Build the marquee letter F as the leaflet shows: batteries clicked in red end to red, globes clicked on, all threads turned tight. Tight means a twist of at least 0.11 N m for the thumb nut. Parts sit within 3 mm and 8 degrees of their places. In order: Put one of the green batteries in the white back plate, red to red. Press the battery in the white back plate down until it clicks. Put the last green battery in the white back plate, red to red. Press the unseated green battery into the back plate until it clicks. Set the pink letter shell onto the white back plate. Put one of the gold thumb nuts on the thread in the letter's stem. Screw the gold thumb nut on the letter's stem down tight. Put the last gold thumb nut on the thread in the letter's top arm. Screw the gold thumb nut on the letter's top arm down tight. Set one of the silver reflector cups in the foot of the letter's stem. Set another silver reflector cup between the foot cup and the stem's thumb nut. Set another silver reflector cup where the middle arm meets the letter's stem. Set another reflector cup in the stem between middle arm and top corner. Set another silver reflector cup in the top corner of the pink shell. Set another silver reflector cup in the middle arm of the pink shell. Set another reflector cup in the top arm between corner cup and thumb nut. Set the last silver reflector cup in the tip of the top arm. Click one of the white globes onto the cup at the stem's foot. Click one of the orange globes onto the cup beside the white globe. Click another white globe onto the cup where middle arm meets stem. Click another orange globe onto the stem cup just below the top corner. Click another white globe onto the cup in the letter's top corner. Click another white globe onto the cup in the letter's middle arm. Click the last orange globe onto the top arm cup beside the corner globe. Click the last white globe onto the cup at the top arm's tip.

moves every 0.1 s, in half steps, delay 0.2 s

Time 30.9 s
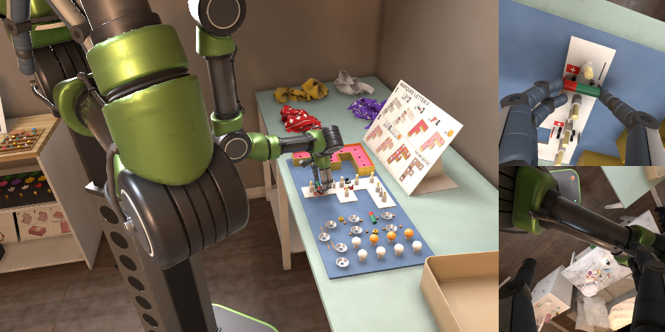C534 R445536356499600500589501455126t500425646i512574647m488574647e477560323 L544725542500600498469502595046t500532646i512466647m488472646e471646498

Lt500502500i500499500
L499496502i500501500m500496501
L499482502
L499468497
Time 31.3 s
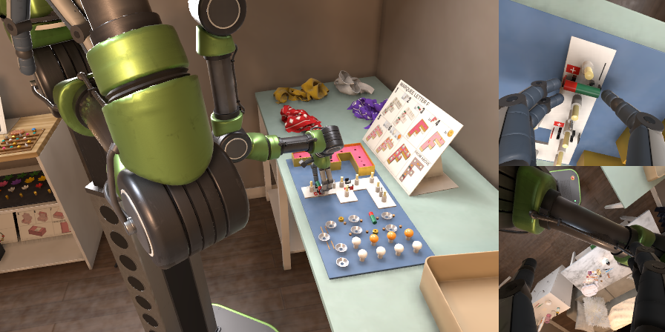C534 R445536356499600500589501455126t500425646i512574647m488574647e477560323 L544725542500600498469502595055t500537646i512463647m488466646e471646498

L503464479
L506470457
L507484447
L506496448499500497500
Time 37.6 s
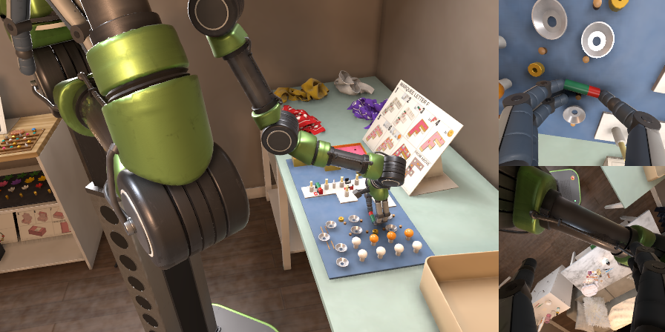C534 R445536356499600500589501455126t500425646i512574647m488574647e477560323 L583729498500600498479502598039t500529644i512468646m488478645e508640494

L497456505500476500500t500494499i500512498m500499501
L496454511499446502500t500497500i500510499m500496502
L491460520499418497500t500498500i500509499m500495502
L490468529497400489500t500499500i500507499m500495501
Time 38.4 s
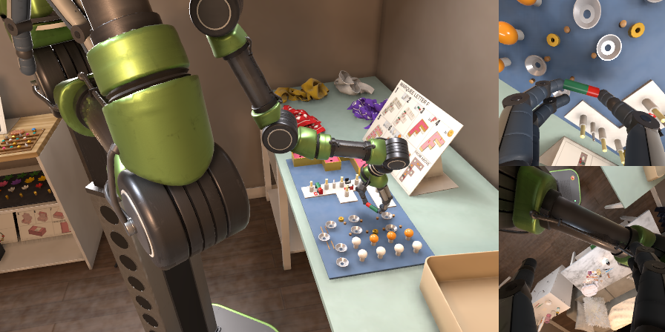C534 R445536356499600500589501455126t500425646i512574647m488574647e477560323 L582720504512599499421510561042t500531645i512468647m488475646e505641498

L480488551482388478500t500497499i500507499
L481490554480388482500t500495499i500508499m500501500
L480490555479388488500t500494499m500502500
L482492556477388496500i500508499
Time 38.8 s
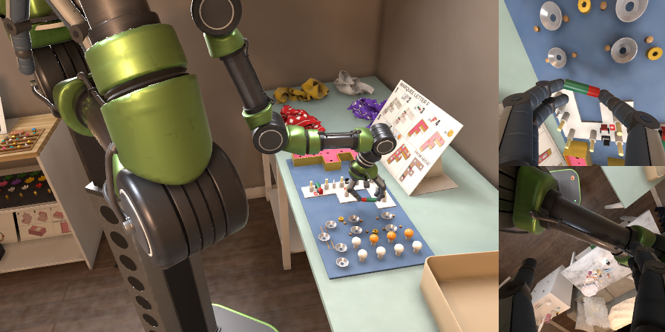C534 R445536356499600500589501455126t500425646i512574647m488574647e477560323 L579718512525597502403525502043t500531645i512469647m488474646e498643501

L481492558476390502500t500495499i500507499
L481494561474390508500t500497499i500506499
L480494563476388514500t500498500i500505499m500499500
L481494565478388522500m500498500
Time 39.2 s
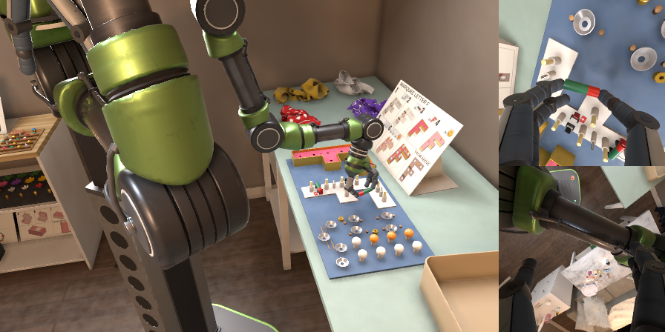C534 R445536356499600500589501455126t500425646i512574647m488574647e477560323 L577717520524597505417523449041t500531645i512469647m488476646e496644504

L480494567479388525500t500498500i500504499
L478496570482388527500
L478498570485392522500i500506499
L477498568490400513500t500495499i500507499m500501500
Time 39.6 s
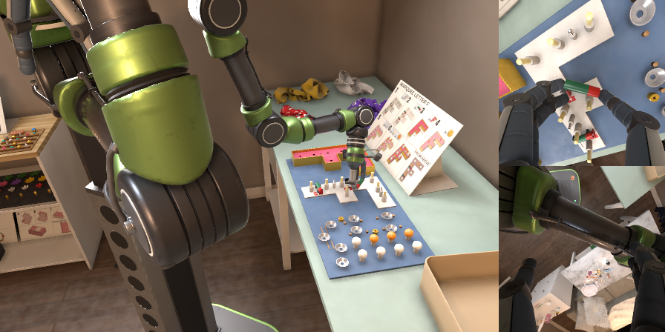C534 R445536356499600500589501455126t500425646i512574647m488574647e477560323 L574716532507600503470505405043t500532646i512469647m488474646e498642511

L480498560497416505500m500502500
L482498547499436502500
L486498533500458500500i500506499m500501500
Lt500496499m500499500
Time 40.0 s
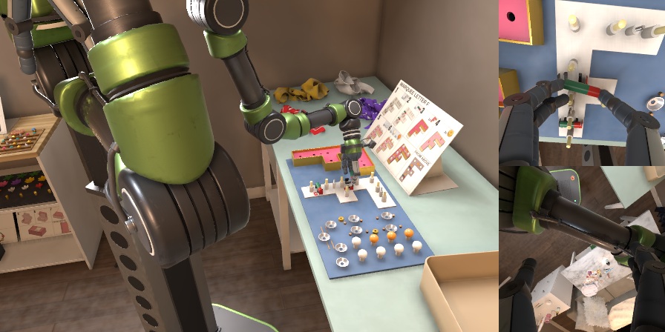C534 R445536356499600500589501455126t500425646i512574647m488574647e477560323 L571716542500600501520501402042t500531645i512469647m488476646e496643513

Lt500497499i500505499
Lt500498500i500504499m500498500
hold
Lt500496500i500507499m500501500
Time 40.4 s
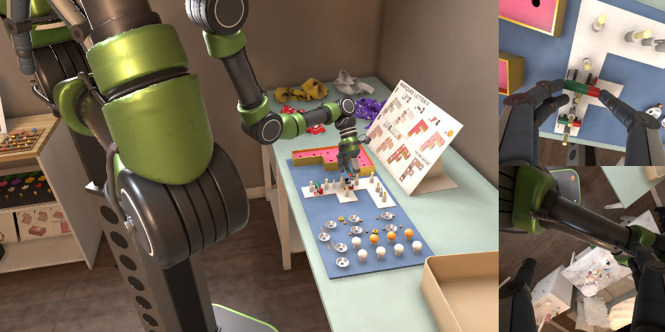C534 R445536356499600500589501455126t500425646i512574647m488574647e477560323 L570716544500600501529501404043t500531645i512469647m488475646e495643513

L499500502500498500500t500493499i500508499m500503500
L497510501500496500500
L497522501500494500500t500495499i500507499m500501500
L496536500t500497499i500506499m500499500
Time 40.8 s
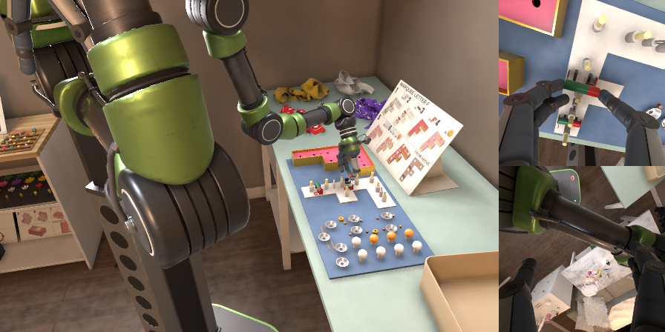C534 R445536356499600500589501455126t500425646i512574647m488574647e477560323 L570716544500600501530501405041t500531646i512469647m488476646e495643513

L497542501t500498499i500505499m500498500
L497540501m500497500
L500532500t500498500i500504499
L498520499i500506499m500499500
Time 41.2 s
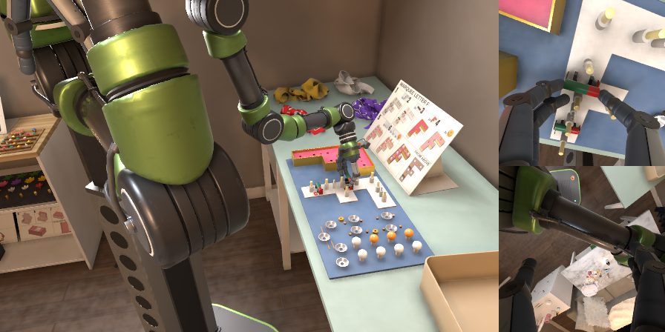C534 R445536356499600500589501455126t500425646i512574647m488574647e477560323 L570722544500600501532501405042t500531645i512469647m488475646e496643514

Lt500494499i500508498m500502499
Lt500492498i500509498m500504499
hold
Lt500494499i500508499m500502500
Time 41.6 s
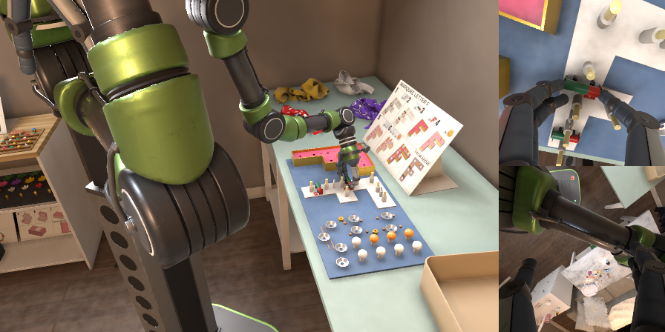C534 R445536356499600500589501455126t500425646i512574647m488574647e477560323 L570725544500600501532501405042t500531645i512469647m488476645e496642514

Li500507499m500500501
Lt500496500m500499501
Lt500497500i500505499
Lt500499500i500502500
Lt500500499i500499500m500500499
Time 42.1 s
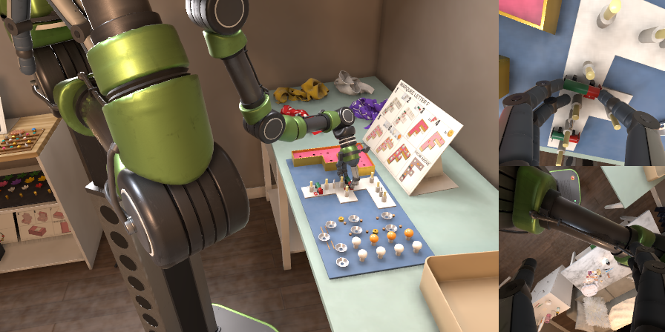C534 R445536356499600500589501455126t500425646i512574647m488574647e477560323 L570725544500600501532501405041t500531645i512469647m488477646e496642514

Lt500502499i500498500m500498499
Lt500503500i500497500m500497500
Lt500504500i500496500m500495500
Lt500505501i500496500m500491501
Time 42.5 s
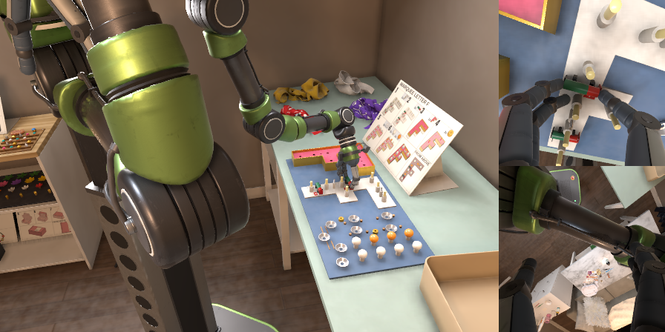C534 R445536356499600500589501455126t500425646i512574647m488574647e477560323 L570725544500600501532501405044t500533645i512467647m488476645e496642514

Lt500502501i500499500m500491501
hold
hold
L499496502
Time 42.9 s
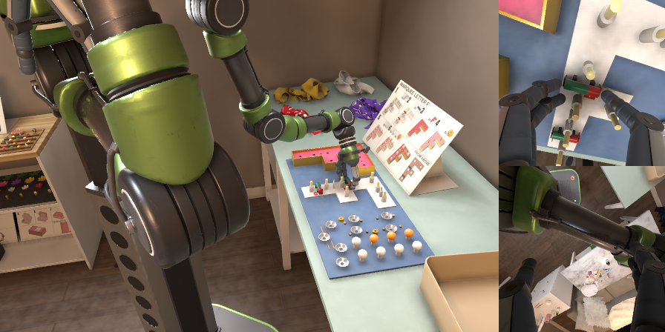C534 R445536356499600500589501455126t500425646i512574647m488574647e477560323 L570725544500600501532501405054t500537646i512464647m488467646e496642514

L499482502m500499500
L498466503
L494462519502500501500
L492468539
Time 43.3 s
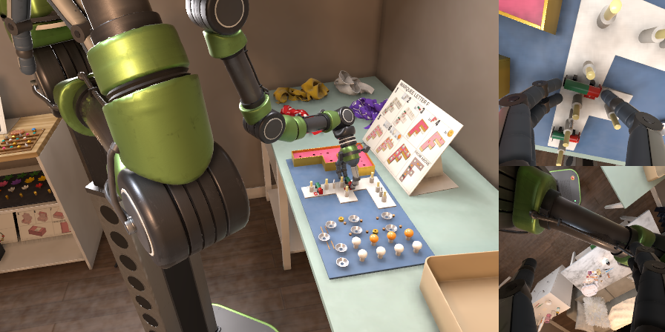C534 R445536356499600500589501455126t500425646i512574647m488574647e477560323 L570724544500600501532501405055t500536646i512464647m488465646e496643514

L490482550
L491496548502500501500
L493512533
L496520519
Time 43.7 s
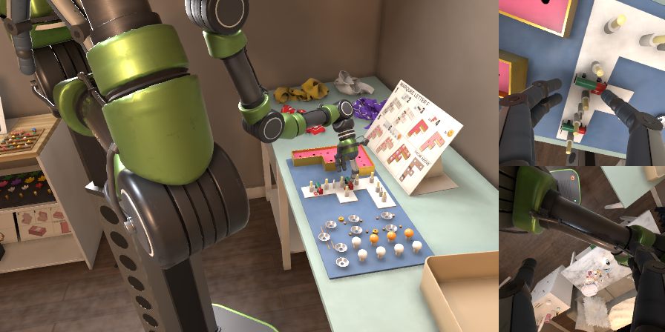C534 R445536356499600500589501455126t500425646i512574647m488574647e477560323 L569719550500600502532502405055t500536646i512464647m488465646e497642516

L498526508
L497526501
L497526501t500500499
L497526501
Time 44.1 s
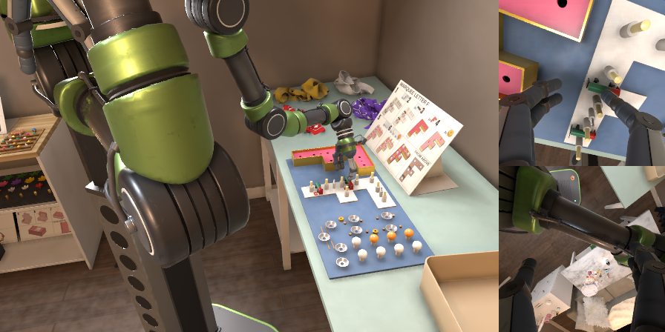C534 R445536356499600500589501455126t500425646i512574647m488574647e477560323 L569722553499600502532502405055t500537646i512464647m488465646e498641518

L497526501
L497522501
L497506501t500501502
L497490501
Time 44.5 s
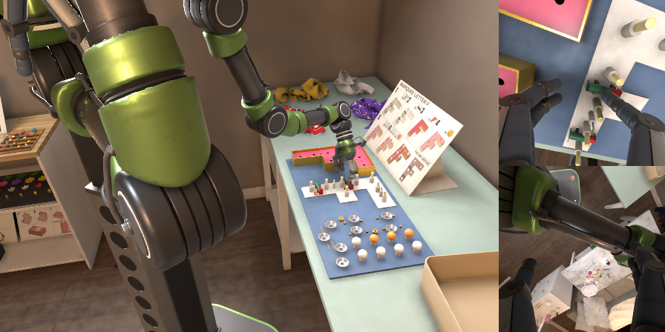C534 R444536355500600500589500455126t500425646i512574647m488574647e478560323 L569724553500600501532501405054t500536644i512464647m488465646e499641519

L497468501
L497450501t500501501
L497452501
hold
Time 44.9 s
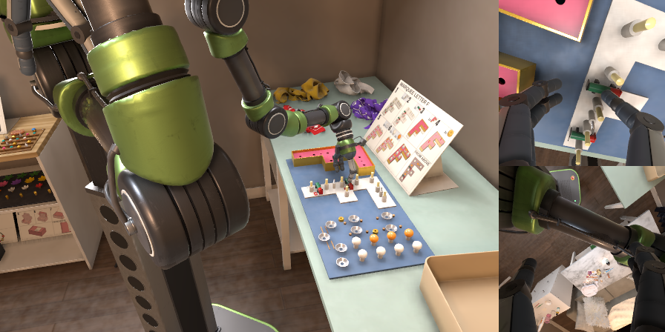C534 R445536356499600500589501455126t500425646i512574647m488574647e478560323 L569722553499600502532502405055t500537646i512464647m488465646e498642518

hold
L498496499
L500498500
hold
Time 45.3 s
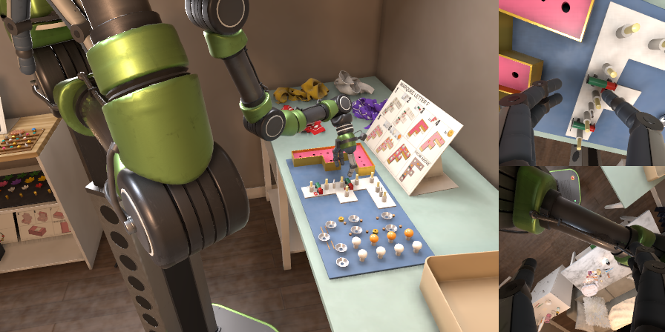C534 R445536356499600500589501455126t500425646i512574647m488574647e477560323 L568717553499600502532503405056t500537646i512464647m488465646e497642517

L499496502500508500500t500508499i500492499m500491500
L500494504500524500500t500510499i500490499m500489500
L499490511505548496500i500491500
L498488520512572486500t500504500
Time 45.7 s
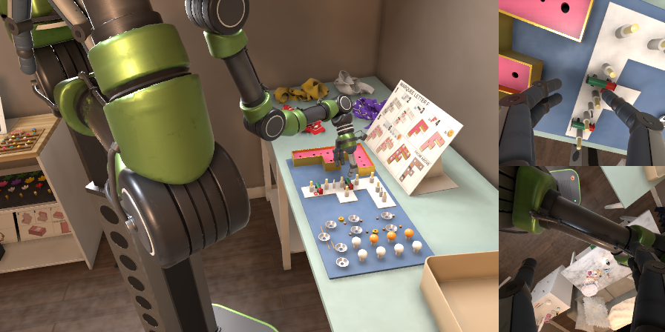C534 R445536356499600500589501455126t500425646i512574647m488574647e477560323 L569717553499600502530503405063t500541646i512461647m488461647e497642517

L498486531520590481500
L501486542523604483500
L502490549525610489500
L502492552527612497500
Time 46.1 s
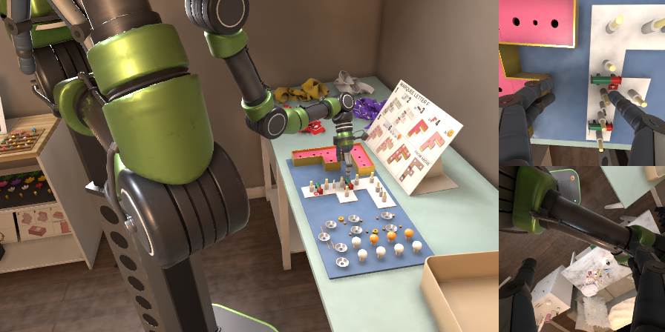C534 R445536356499600500589501455126t500425646i512574647m488574647e477560323 L569715557509599508491509401076t500547645i512454647m488454646e499641518

L503494555525614505500
L506492559521614512500
L507492560516614521500
L506494561510614527500
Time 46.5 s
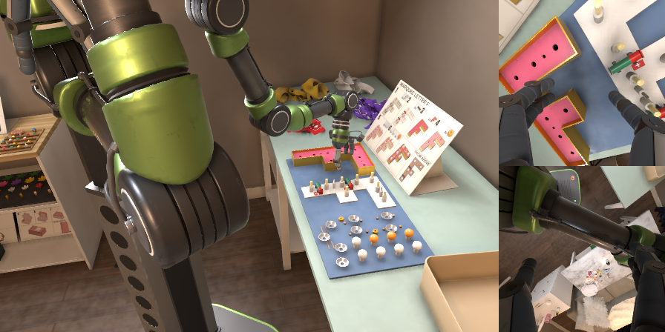C534 R445536356499600500589501455126t500425646i512574647m488574647e477560323 L570714565519597514435523427076t500547645i512454647m488454646e504639521

L506496561501614531500
L507496564488614537500
L507496564485614535500
L507496564490616526500
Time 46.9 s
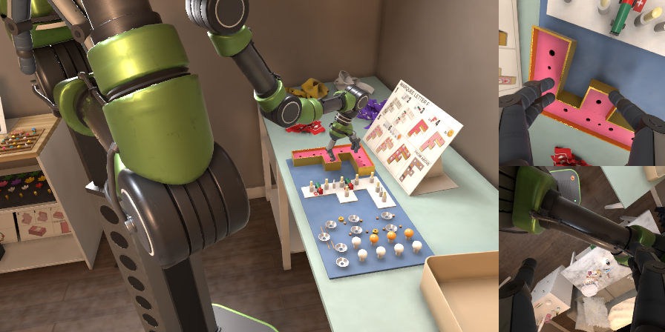C534 R445536356499600500589501455126t500425646i512574647m488574647e477560323 L572713575512599508403514482076t500547645i512454647m488454646e515632528

L505498560495616513500
L504500558498616503500
L503502555500616500500
L502502552501616498500
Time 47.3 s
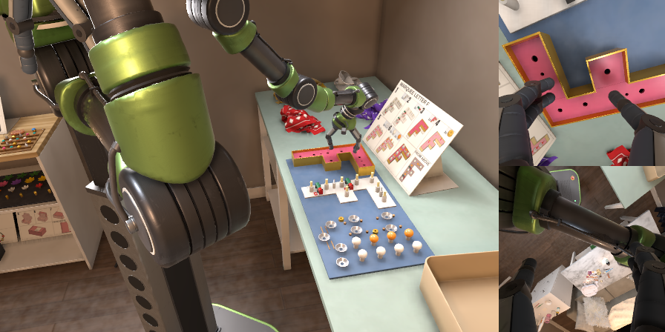C534 R445536356499600500589501455126t500425646i512574647m488574647e477560323 L573713585500600498411501545076t500547645i512454647m488454646e522626533

L503504548502612497500
L502506540500602496500
L502506529500586496500
L501506519500566496500
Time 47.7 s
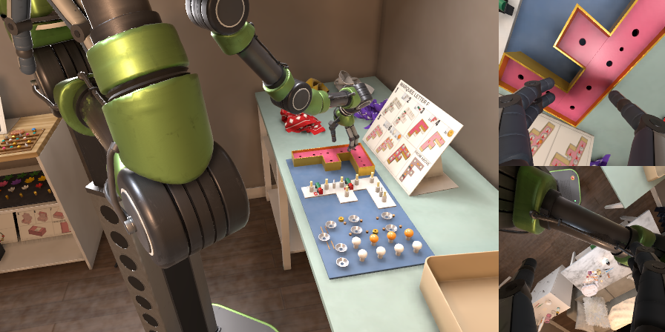C534 R445536356499600500589501455126t500425646i512574647m488574647e477560323 L574714594499600497455502589076t500547645i512454647m488454646e516630531

L500504509502542497500
L498502503502522497500
hold
hold
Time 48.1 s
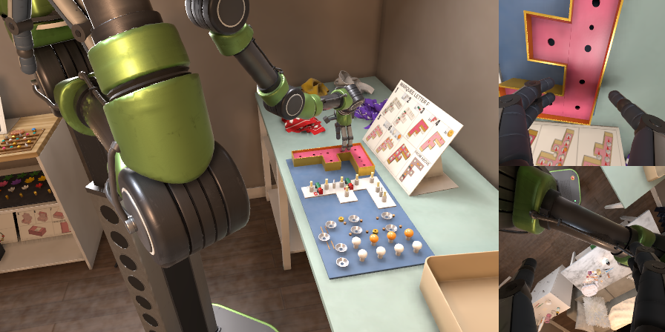C534 R445536356499600500589501455126t500425646i512574647m488574647e477560323 L575715597499600497489503599076t500547645i512454647m488454646e512633529

hold
hold
hold
hold
L498498496
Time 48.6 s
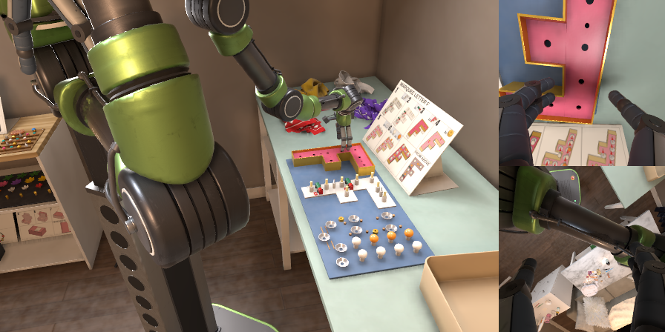C534 R445536356499600500589501455126t500425646i512574647m488574647e477560323 L575715597500600498491502600076t500547645i512454647m488454646e511633529

hold
hold
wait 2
L496514500
L496530500498502499500
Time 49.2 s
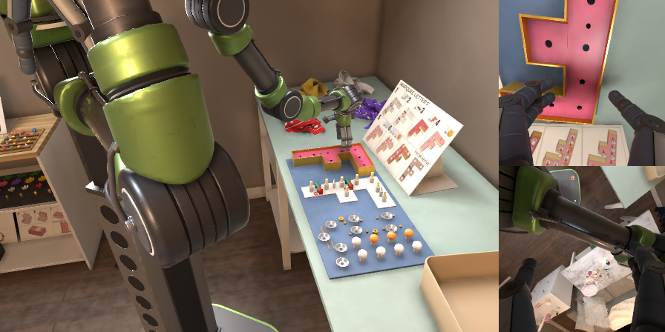C534 R445536356499600500589501455126t500425646i512574647m488574647e477560323 L574715596500600498491502600076t500547645i512454647m488454646e511633529

L496544500
L496548500
L496542500
L498532499
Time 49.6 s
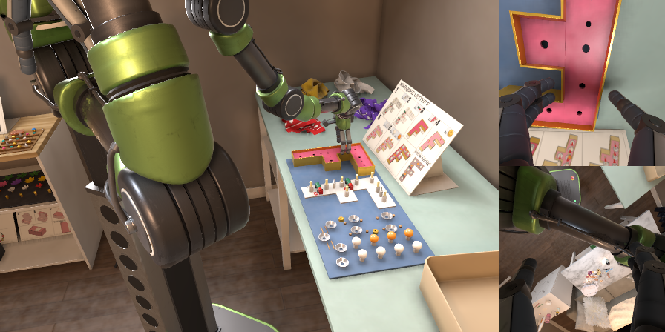C534 R445536356499600500589501455126t500425646i512574647m488574647e477560323 L574721596500600497492503600076t500547645i512454647m488454646e513632530

L498518499
L498508499
hold
hold
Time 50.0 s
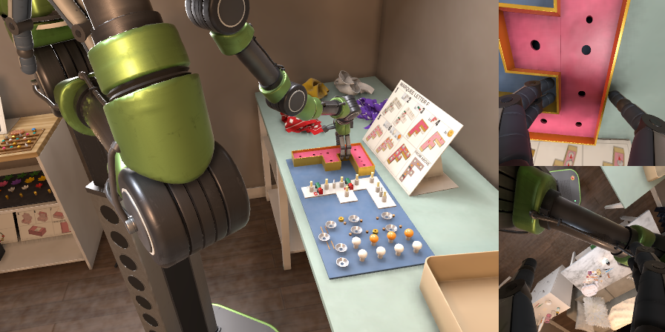C534 R445536356499600500589501455126t500425646i512574647m488574647e477560323 L574725596500600497492503600076t500547645i512454647m488454646e515630532

hold
Lt500491500i500508500m500509500
Lt500488500i500511500m500512500
Lt500488500i500512500m500512500
Li500512500
Li500503499m500504499
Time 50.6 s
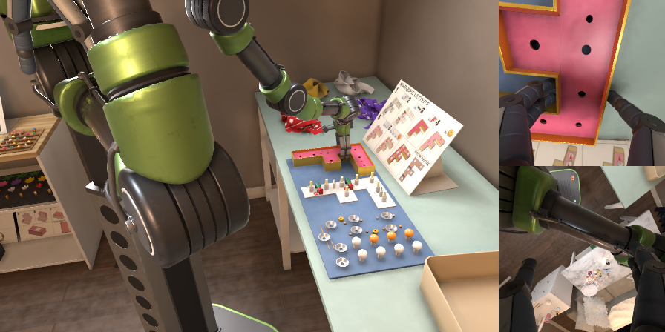C534 R445536356499600500589501455126t500425646i512574647m488574647e477560323 L574726596500600497492503600061t500539646i512461647m488461647e515630532

Lt500484497i500511498m500512498
Lt500473493i500519496m500520496
Lt500471492i500521496m500522496
L497486501t500471492i500523495m500523495
L498466499
L499440495m500524495
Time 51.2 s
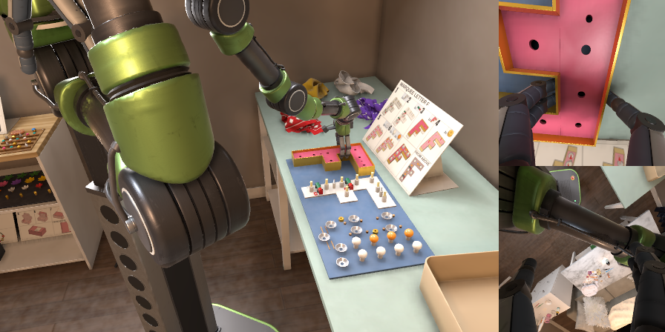C534 R445536356499600500589501455126t500425646i512574647m488574647e477560323 L574725596500600497492503600058t500537645i512462647m488462646e515630532

L499414486
L501414457500498500500
L506434416
L511462380
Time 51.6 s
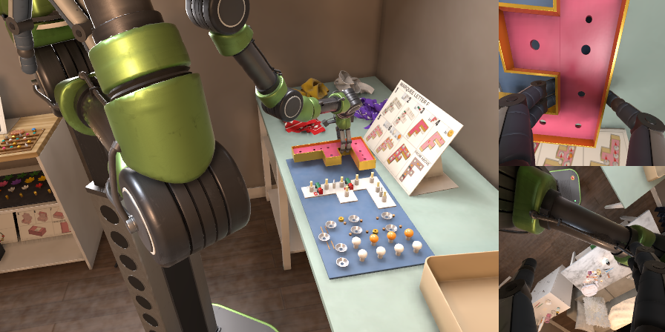C534 R445536356499600500589501455126t500425646i512574647m488574647e477560323 L574714595501600498492502600058t500537645i512462647m488462646e510635527

L513480360499496502500
L514490354
L515494352497496501500
L514498358
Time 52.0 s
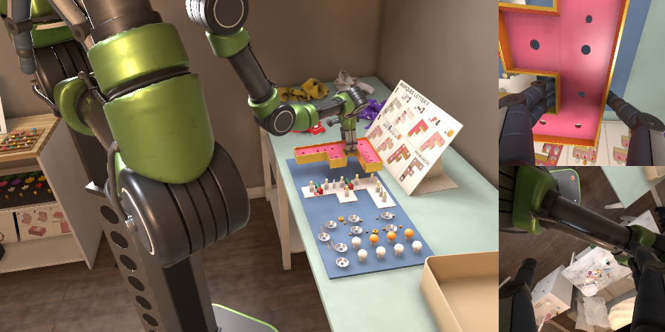C534 R445536356499600500589501455126t500425646i512574647m488574647e478560323 L576709574500600498490502599058t500537645i512462647m488462646e503640516

L513498369
L510498390
L508498417498498499500
L505500447
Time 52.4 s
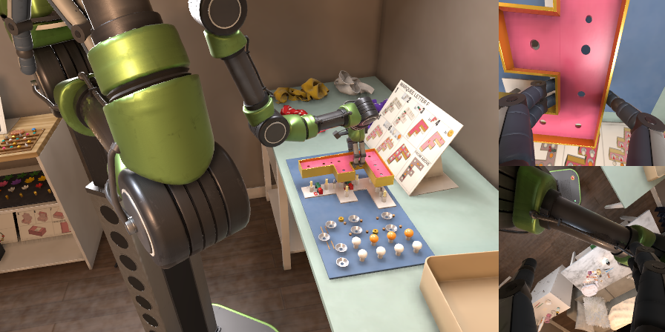C534 R445536356499600500589501455126t500425646i512574647m488574647e477560323 L578709552500600498489502599058t500537645i512462647m488462646e499643508

L501498473
hold
hold
hold
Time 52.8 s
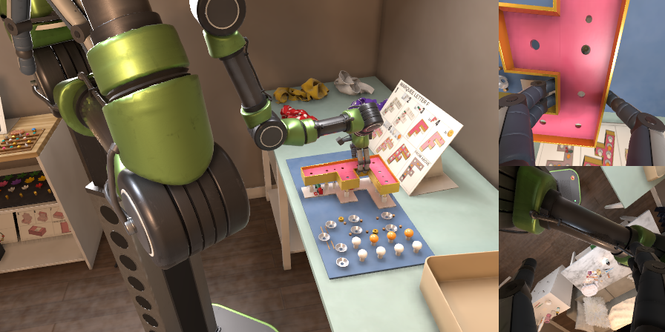C534 R445536356499600500589501455126t500425646i512574647m488574647e477560323 L579709545501600497488503599058t500537645i512462647m488462646e498643506

L499514502499500502500
L499530502498500503500
L499544502
L499548502498500503500
L499546502
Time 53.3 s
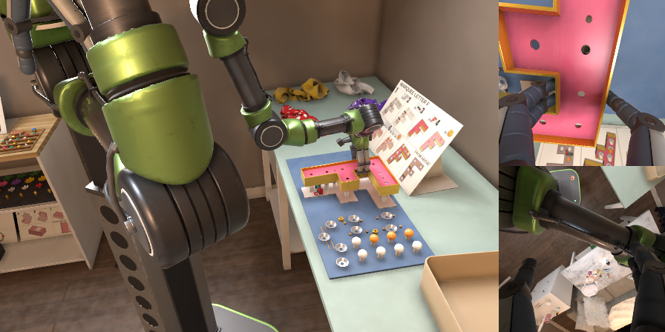C534 R445536356499600500589501455126t500425646i512574647m488574647e477560323 L579712545500600497488503599058t500537645i512462647m488462646e499643506

L497540501498500503500
L497532501
L497528501
L497524501
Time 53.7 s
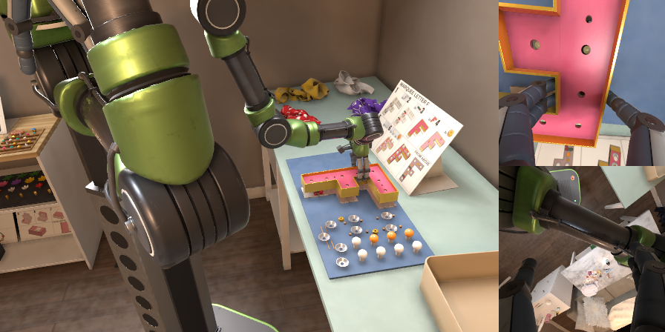C534 R445536356499600500589501455126t500425646i512574647m488574647e477560323 L579720545498600496488504599058t500537645i512462647m488462646e502642507

L497518501
L498512499
hold
hold
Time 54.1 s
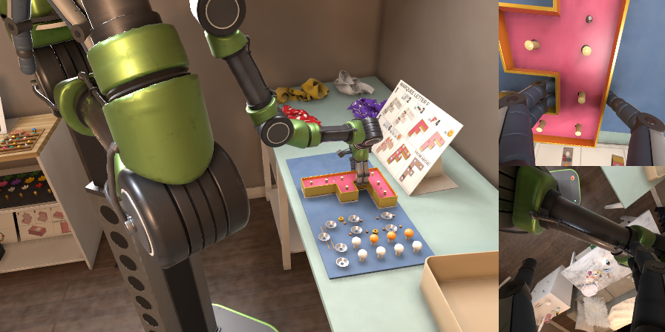C534 R445536356499600500589501455126t500425646i512574647m488574647e477560323 L579724545497600496488504599058t500537645i512462647m488462646e503641507

L497500501
hold
hold
Lt500486497i500512498m500512498
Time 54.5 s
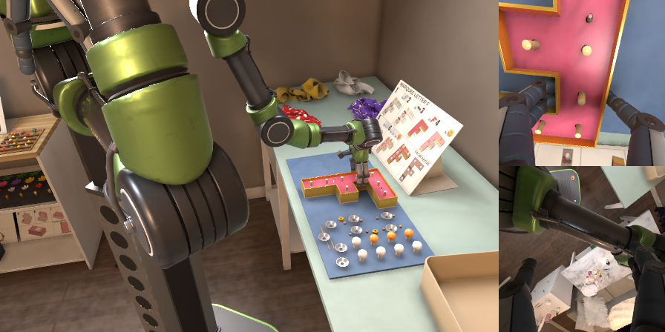C534 R445536356499600500589501455126t500425646i512574647m488574647e477560323 L579724545498600496488504599058t500537645i512462647m488462646e503641507

Lt500501500i500501500m500501500
Lt500501500i500499500m500499500
Lt500502500i500497500m500497500
Lt500503500i500496500m500496500
Lt500506500i500495500m500495500
Lm500497500
Lt500503500i500498500
